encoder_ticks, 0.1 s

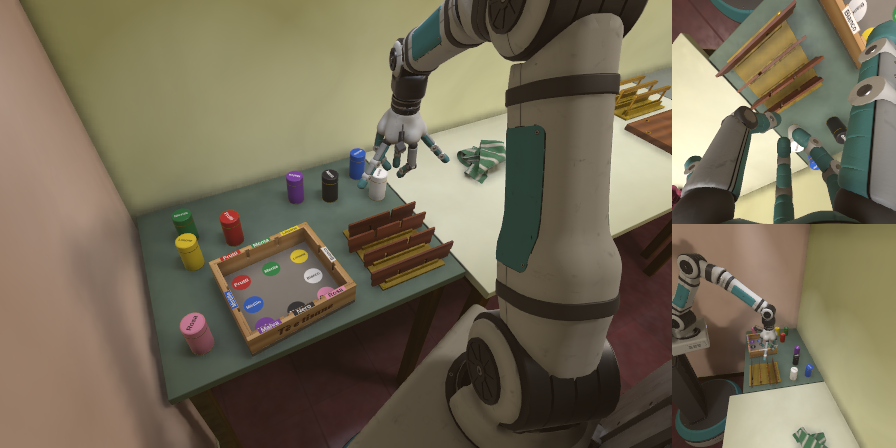R joints 37 26 98 0 56 -18, 495 -330 250, 0 0 -100, 95 -32 0, 22, tips 0 -19 147, 112 -36 130, 11 15 147, -11 15 146, -112 -36 130. Torso joints 688. Base. Camera 87 282 786, 49 -50 -71, -70 -71 1
2471,2340,3168,2047,2683,1839,22,0,-19,147,112,-36,130,11,15,147,-11,15,146,-112,-36,130,688,0,0,2048

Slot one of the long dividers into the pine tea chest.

2471,2336,3166,2047,2690,1838,22,0,-19,147,114,-37,129,11,16,147,-11,15,147,-113,-37,130,663,0,0,2048
